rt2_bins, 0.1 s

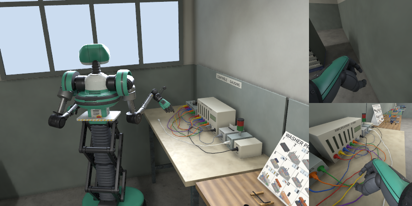R 347 -516 108, 39 -44 -81, -82 -56 -9, 14, tips 15 26 124, 15 67 126, 7 43 74, -10 40 66, -21 39 60. L 282 364 100, 57 15 -81, 27 -96 2, 13, tips 15 -27 125, 15 -66 125, 6 -43 74, -10 -40 66, -22 -39 60. Base. Camera -1769 -697 850, 94 15 -30, 14 -99 -5

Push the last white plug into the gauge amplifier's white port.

0 127 133 127 128 129 143 218 128 128 128 128 128 128 128 128 128 128 128 128 128 128 128 128 128 128 128 128 128 221 128 128 128 128 128 128 128 128 128 128 128 128 128 128 128 128 128 128
